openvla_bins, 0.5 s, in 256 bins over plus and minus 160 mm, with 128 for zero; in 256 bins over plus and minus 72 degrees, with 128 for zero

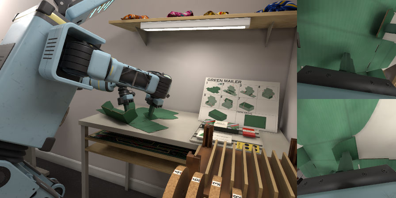R 12 94 1220, -23 89 38, 61 44 -65, 0. L -128 101 1229, 18 98 -8, 63 -18 -75, 0. Base. Camera 335, 5 -98 -17

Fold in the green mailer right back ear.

135 114 117 125 128 125 0 128 128 128 128 128 128 0 128 128 128
